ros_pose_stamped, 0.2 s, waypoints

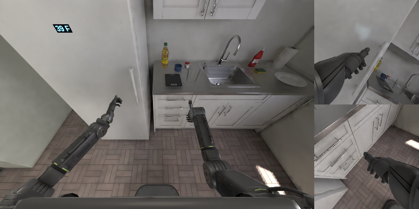R 587 -200 102, 35 60 -72, 26 -80 -54, 0, tips 54 80 67, 20 68 88, 4 71 93, -11 66 89, -27 57 76. L 566 207 267, 53 -84 -15, -84 -48 -25, 0, tips 54 -81 67, 19 -68 88, 4 -70 93, -11 -66 89, -27 -57 76. Base. Head 0 49. Camera 132 1 757, 66 0 -75, 0 -100 0
right_pose: {position: {x: 0.5875, y: -0.2000, z: 0.1020}, orientation: {x: -0.924, y: -0.071, z: -0.212, w: 0.310}}
right_gripper: {position: 0.0000}
right_thumb: {thumb_x: 0.0544, thumb_y: 0.0805, thumb_z: 0.0669}
right_index: {index_x: 0.0196, index_y: 0.0676, index_z: 0.0878}
right_middle: {middle_x: 0.0040, middle_y: 0.0709, middle_z: 0.0933}
right_ring: {ring_x: -0.0114, ring_y: 0.0660, ring_z: 0.0888}
right_little: {little_x: -0.0266, little_y: 0.0574, little_z: 0.0763}
left_pose: {position: {x: 0.5655, y: 0.2066, z: 0.2675}, orientation: {x: 0.612, y: -0.449, z: 0.606, w: 0.239}}
left_gripper: {position: 0.0000}
left_thumb: {thumb_x: 0.0542, thumb_y: -0.0806, thumb_z: 0.0672}
left_index: {index_x: 0.0195, index_y: -0.0676, index_z: 0.0883}
left_middle: {middle_x: 0.0038, middle_y: -0.0705, middle_z: 0.0930}
left_ring: {ring_x: -0.0112, ring_y: -0.0657, ring_z: 0.0887}
left_little: {little_x: -0.0269, little_y: -0.0572, little_z: 0.0761}
base: {forward: 0.0000, left: 0.0000, turn_left: 0.000}
head: {pan: 0.000, tilt: 0.849}

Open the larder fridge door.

right_pose: {position: {x: 0.5874, y: -0.2001, z: 0.1019}, orientation: {x: -0.924, y: -0.071, z: -0.212, w: 0.310}}
right_thumb: {thumb_x: 0.0536, thumb_y: 0.0811, thumb_z: 0.0664}
right_index: {index_x: 0.0196, index_y: 0.0675, index_z: 0.0878}
right_ring: {ring_x: -0.0114, ring_y: 0.0659, ring_z: 0.0888}
right_little: {little_x: -0.0271, little_y: 0.0578, little_z: 0.0762}
left_pose: {position: {x: 0.5578, y: 0.1862, z: 0.2780}, orientation: {x: 0.596, y: -0.370, z: 0.666, w: 0.252}}
left_thumb: {thumb_x: 0.0539, thumb_y: -0.0804, thumb_z: 0.0665}
left_index: {index_x: 0.0194, index_y: -0.0676, index_z: 0.0887}
left_middle: {middle_x: 0.0038, middle_y: -0.0703, middle_z: 0.0930}
left_ring: {ring_x: -0.0112, ring_y: -0.0656, ring_z: 0.0887}
left_little: {little_x: -0.0270, little_y: -0.0573, little_z: 0.0761}
base: {forward: 0.0001, left: 0.0000, turn_left: 0.000}
